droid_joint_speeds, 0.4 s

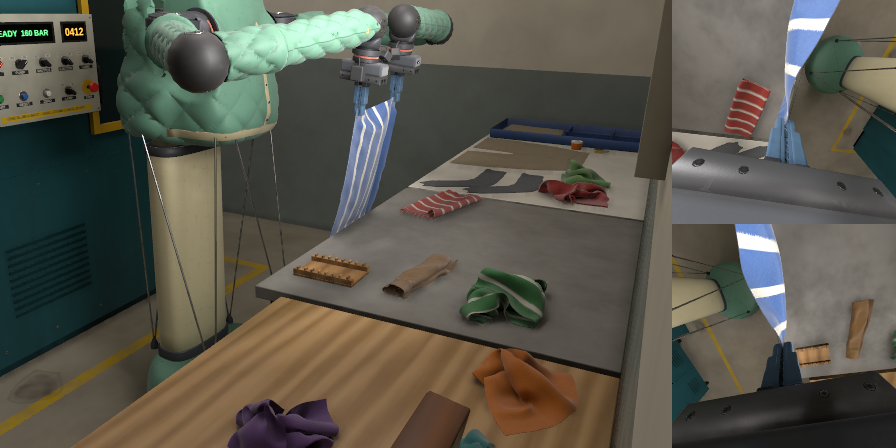R joints 87 45 -80 126 98 -99 -12, 585 -117 1147, -10 -1 -100, 99 6 -10, 2. L joints 94 45 -87 127 101 -97 -4, 571 122 1155, -11 6 -99, -99 -6 10, 2. Torso joints 758. Base. Camera 1350 -1549 1393, -47 82 -32, 86 51 2

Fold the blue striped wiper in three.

[0.00, 0.00, 0.00, 0.00, 0.00, 0.00, 0.00, 1.00, 0.00, 0.00, 0.00, 0.00, 0.00, 0.00, 0.00, 0.99, 0.000, 0.000, 0.000, 0.000]
